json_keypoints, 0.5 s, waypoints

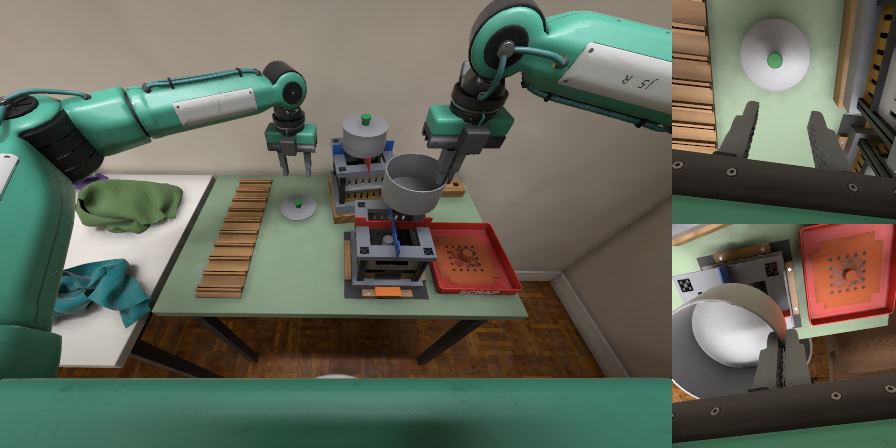R 487 -199 282, 1 -1 -100, -1 -100 1, 4. L 648 101 167, 0 0 -100, -8 -100 0, 48. Base. Head 0 50. Camera 132 0 571, 64 0 -77, 0 -100 0
{"right": {"points": [485.3, -197.8, 401.5, 486.6, -186.3, 281.4, 486.4, -210.7, 281.6]}, "left": {"points": [647.6, 100.9, 286.9, 645.1, 67.2, 166.9, 650.4, 134.7, 166.9]}, "base": [0.0, 0.0, 0.000], "head": [-0.001, 0.874]}

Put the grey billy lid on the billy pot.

{"right": {"points": [469.5, -176.9, 365.1, 471.2, -166.6, 245.1, 471.0, -186.6, 245.0]}, "left": {"points": [669.6, 117.0, 195.0, 669.4, 83.3, 75.0, 670.5, 151.0, 75.0]}, "base": [0.2, -0.4, 0.001]}
